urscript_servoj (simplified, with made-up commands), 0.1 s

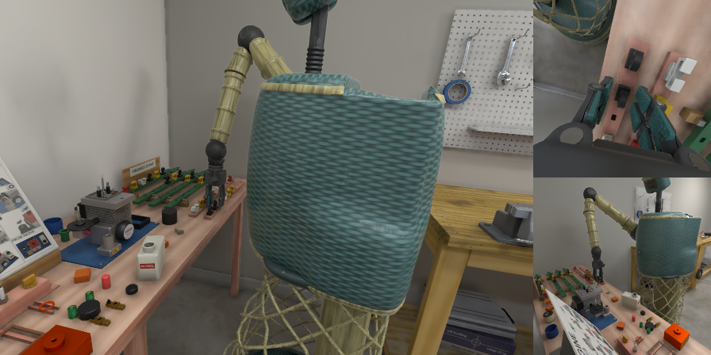R joints 135 22 11 138 -95 -23 -15, 482 -227 46, 0 -1 -100, 98 21 0, 40. Torso joints 654. Base. Camera -151 749 529, 36 -88 -29, -91 -40 7
servoj([2.3604, 0.3753, 0.1852, 2.4042, -1.6549, -0.4034, -0.2584])
rq_move(163)
set_torso([0.654])
set_base([0.000, 0.000, 0.0000])

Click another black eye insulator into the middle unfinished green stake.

servoj([2.3524, 0.3762, 0.1841, 2.4018, -1.6731, -0.4026, -0.2443])
set_base([0.000, 0.000, 0.0002])
